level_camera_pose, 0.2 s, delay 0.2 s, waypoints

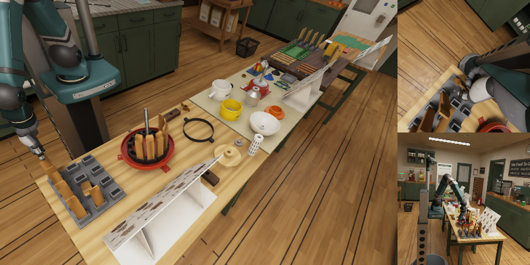R -463 627 423, 44 80 -41, -59 60 54, 0, tips 17 48 122, 23 62 91, 5 63 94. Base. Camera 1585, 10 71 70, 99 -13 0
R384657356544580459441560554000t500500500i500500500m500500500 B500500500

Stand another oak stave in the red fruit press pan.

R384662356544580460441560554000
